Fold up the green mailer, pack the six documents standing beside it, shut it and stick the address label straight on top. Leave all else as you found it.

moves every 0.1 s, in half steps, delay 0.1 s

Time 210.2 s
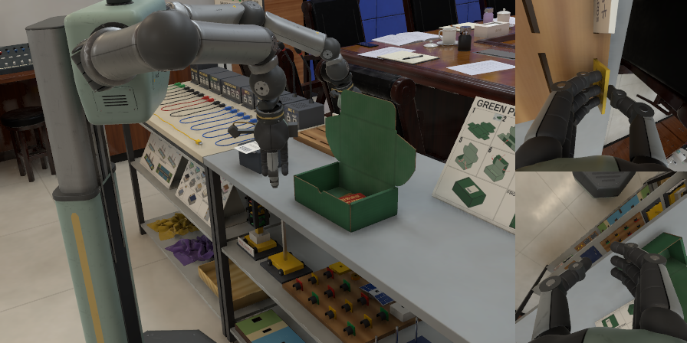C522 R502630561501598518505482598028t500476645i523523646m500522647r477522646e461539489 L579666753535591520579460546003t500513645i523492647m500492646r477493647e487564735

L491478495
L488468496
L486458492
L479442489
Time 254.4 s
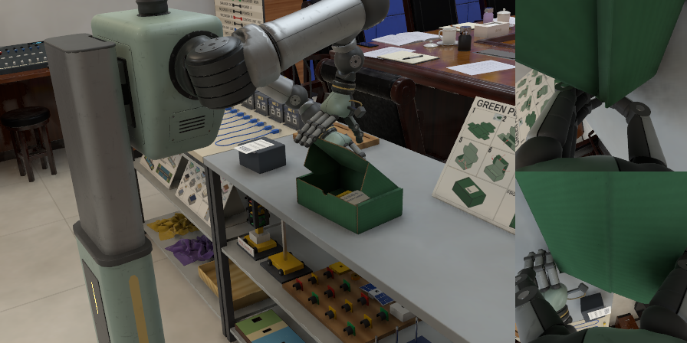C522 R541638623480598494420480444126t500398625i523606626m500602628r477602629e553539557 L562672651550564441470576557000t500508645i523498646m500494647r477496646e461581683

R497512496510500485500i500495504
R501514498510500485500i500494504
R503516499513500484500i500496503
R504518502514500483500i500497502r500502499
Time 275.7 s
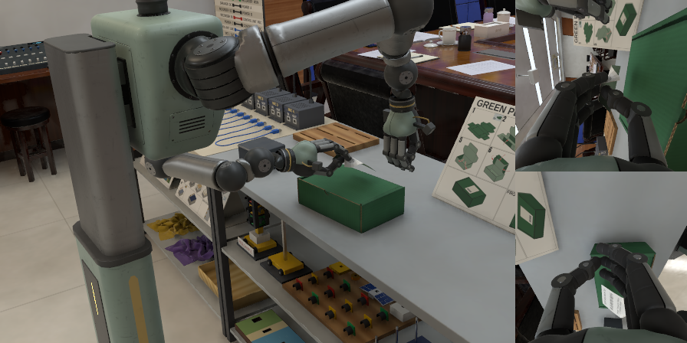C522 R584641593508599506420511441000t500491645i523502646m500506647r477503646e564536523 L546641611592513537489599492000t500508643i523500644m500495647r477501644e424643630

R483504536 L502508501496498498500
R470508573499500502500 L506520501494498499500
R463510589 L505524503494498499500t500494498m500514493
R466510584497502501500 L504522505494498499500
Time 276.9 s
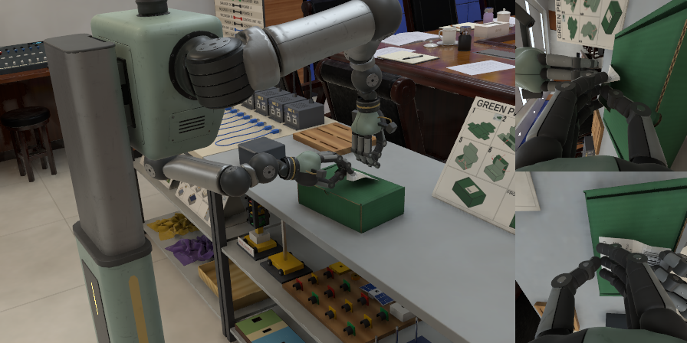C522 R567650622507600505419509441000t500491645i523502646m500506647r477503646e556544553 L547652611590525536480596482000t500508644i523500644m500495647r477501644e424644628

R489532503 L494512494495502509500
R494540499
R495532497
R496518498
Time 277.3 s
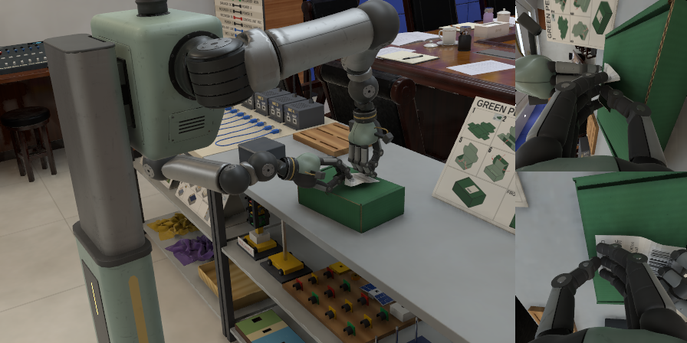C522 R566658623507600505419509441000t500491645i523502646m500506647r477503646e556549554 L546654610589530535476595480000t500508644i523500644m500495647r477501644e423644627

R498512499
R499512497
R499512497 Lt500492497i500502500m500515493r500501500
hold
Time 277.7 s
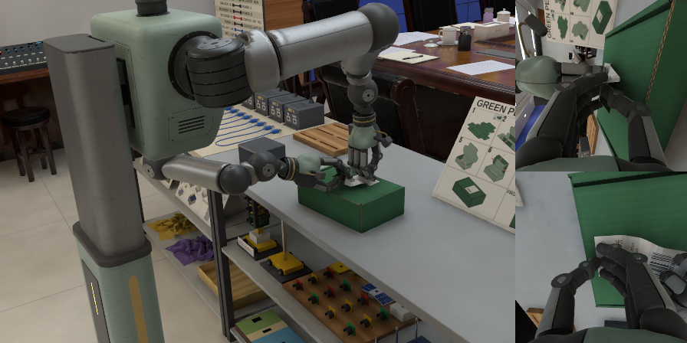C522 R566659623507600505419509441000t500491645i523502646m500505646r477503646e556550554 L546654611589530535476595480000t500509645i523501644m500496647r477501644e423644628

Rt500503499 L496496498
Rt500502499m500499500
L500500500
hold
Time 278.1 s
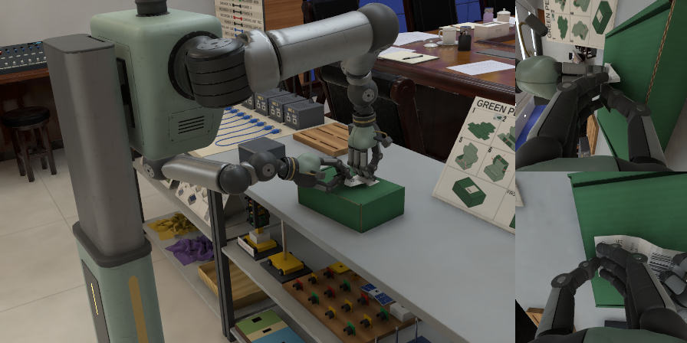C522 R566659623507600505419509441000t500491645i523502646m500505646r477502646e556550555 L546654611589530535476595480000t500509645i523502644m500496647r477502644e423644628

hold
hold
Lt500492497i500501499m500513493r500501500
Rt500501498m500500501 L498498499t500497499m500506498
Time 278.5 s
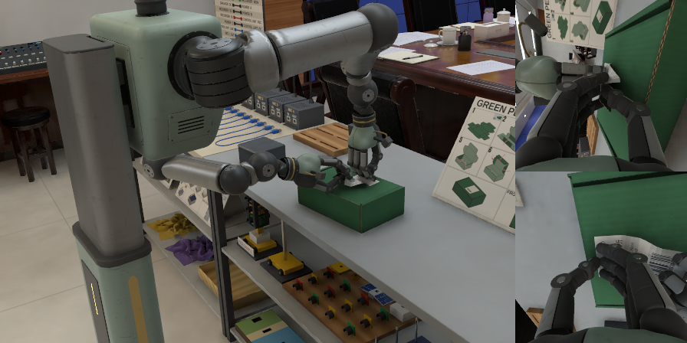C522 R566659623507600505419509441000t500491645i523502646m500505646r477502646e556550555 L546654611589530535476595480000t500509645i523502644m500496648r477502644e423644628

L496496498t500501500i500499500m500499500r500499500
Lm500499500
Rt500502499 Lt500501500i500498501m500499500r500498500
Li500498500r500498500
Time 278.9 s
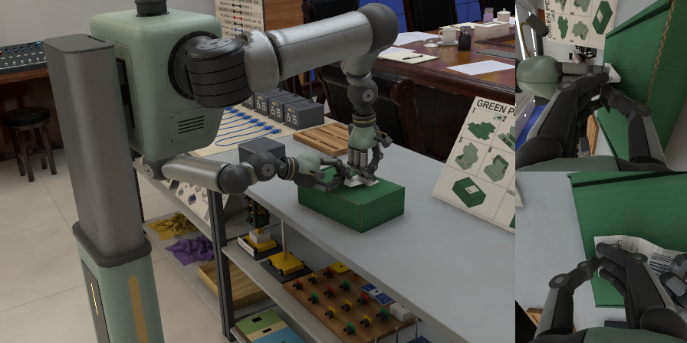C522 R566659623507600505419509441000t500490644i523502646m500504646r477502646e556550555 L546654610589530535476595480000t500511645i523501644m500494648r477501644e423644628

Lt500502499i500497500m500498499r500497500
Lt500506499i500490501m500493499r500491501
Lt500511499i500485502m500489499r500486502
Lt500511499i500487502r500487502
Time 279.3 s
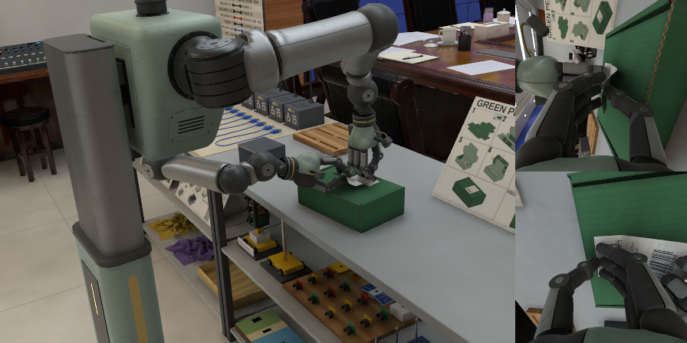C522 R566659623507600505419509441000t500490644i523502646m500504646r477502646e556550555 L546653610589530535476595480009t500516645i523492645m500489647r477493645e423644628

Lt500510499
Lt500507500r500495501
L500500500i500498500
Lt500503501
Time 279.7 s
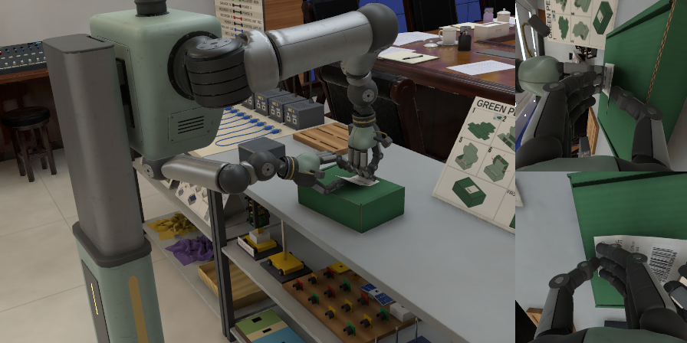C522 R566659623507600505419509441000t500490644i523502646m500504646r477502646e556550555 L546653610589530535476595480022t500523644i523484646m500483647r477484646e423644628

Lt500502501
Lt500501501
Lt500500501
L496502495t500499501
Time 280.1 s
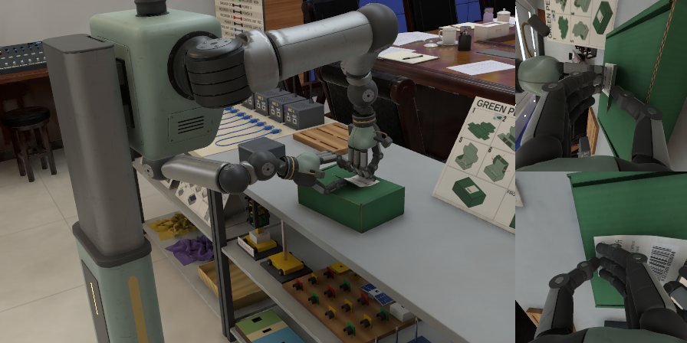C522 R566659623507600505419509441000t500490644i523502646m500504646r477502646e556550555 L546653610589530535476595480023t500524645i523484646m500483647r477484646e423644628

L490504493
L486504488499500502500t500499500
Rt500502499 L483504486t500498500
L473502479
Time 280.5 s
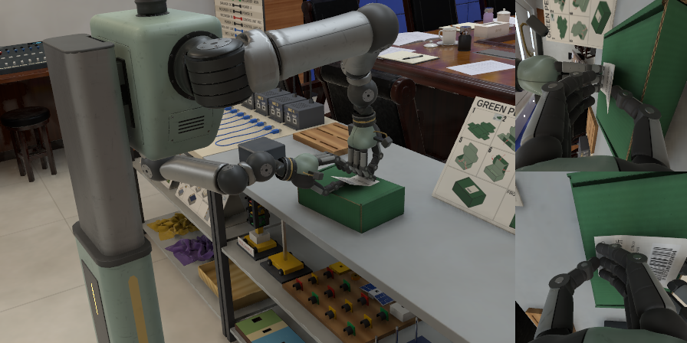C522 R566659623507600505419509441000t500490644i523502646m500504646r477502646e556550555 L544654610589531535475595480022t500523646i523484646m500483647r477484646e422644627

L463502471t500497499
Rm500501501 L460500469
L465500477t500498499
L464488499499498502500t500498499
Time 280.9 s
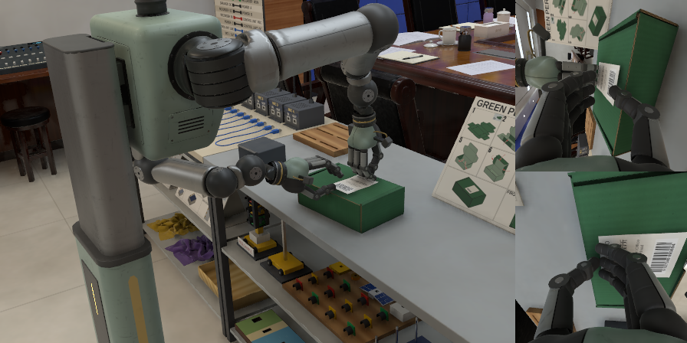C522 R566659623507600505419509441000t500489644i523501645m500504645r477501645e556550555 L536654603589531534475595479020t500521645i523484646m500483647r477484646e417645623

L460472528498498504500t500497500e458498507
L458462545498500504500t500498500e450494516
Rt500502499 L458460548498500504500
Rm500502501 L458460548498500504500
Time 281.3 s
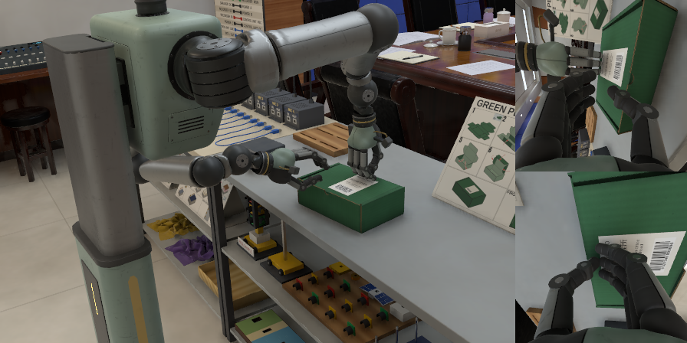C522 R566659623507600505419509441000t500489644i523501645m500504645r477501645e556550555 L528647611588534534473594478017t500519645i523484646m500483647r477484646e407644626

L458462544498500504500
L473474529
L490488510
hold
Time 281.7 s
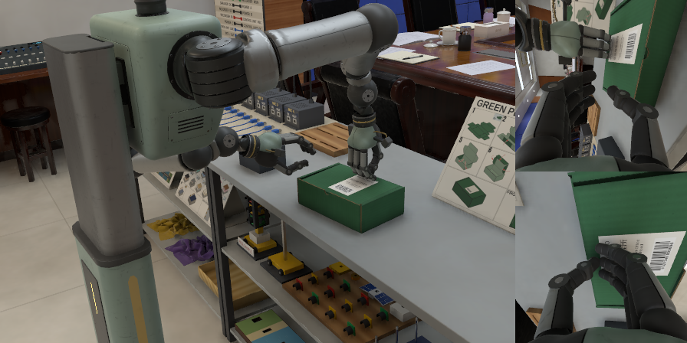C522 R566659623507600505419509441000t500489644i523501645m500504645r477501645e556550555 L522642618587536534471593477017t500518645i523484646m500483647r477484646e402642631

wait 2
Rt500501499
hold
L501502498
hold
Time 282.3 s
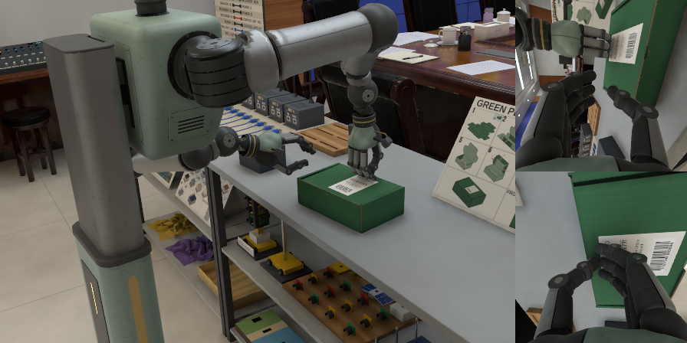C522 R566659623507600505419509441000t500489644i523501645m500504645r477501645e556550555 L522642617587535534471593477017t500518645i523484646m500483647r477484646e402642630

hold
R497494496498498504500t500502500 L497498510499502502500
R492482494496496507500 L493496521501504503500
R475484482t500504499i500499500m500499500r500499500 L487494536503508504500
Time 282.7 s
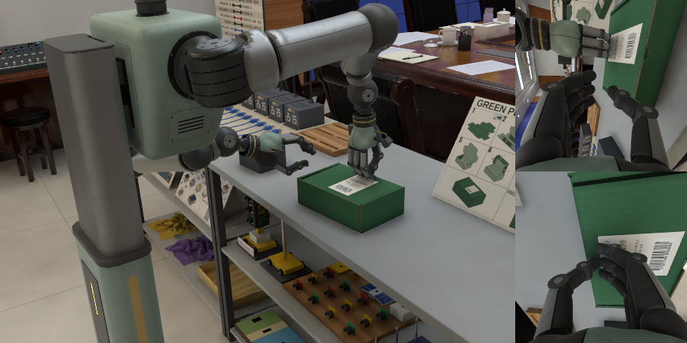C522 R565658623505600504420507441000t500489644i523502646m500505646r477502646e556550554 L522642619587536533470593477017t500518645i523484646m500483647r477484646e401642634

R459496471t500508497i500497499m500496499r500497499 L482492551504512505500e475458602
R468506476t500511495i500496498m500494498r500495498 L480492550505514503500e473448613
R487512491t500507497i500498499m500496498r500498499 L483496545503512504500e475444598
R496516498t500499500i500502501m500499499r500502501 L485496544503510504500e476438591
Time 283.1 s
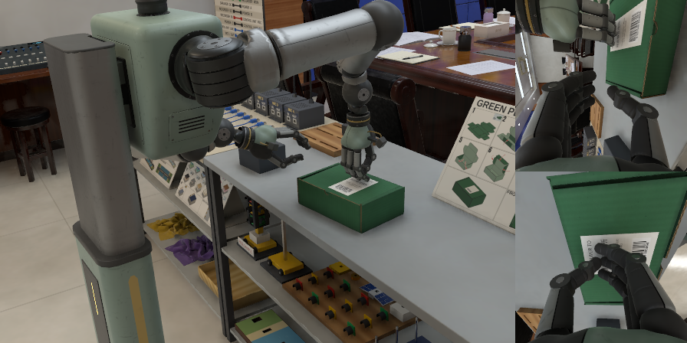C522 R559658618504600504420506440000t500493643i523499644m500506647r477499644e558549551 L518641630589539526465592483017t500518645i523484646m500483647r477484646e395632654

R498510499t500498501i500504502m500499500r500504502 L486492547505512503500e471426591
R497496496i500503501r500503501 L481492565506516506500e450394602
R493482492 L474490586507520508500e434354610
R477484483m500499500 L470490590507524508500e443332601
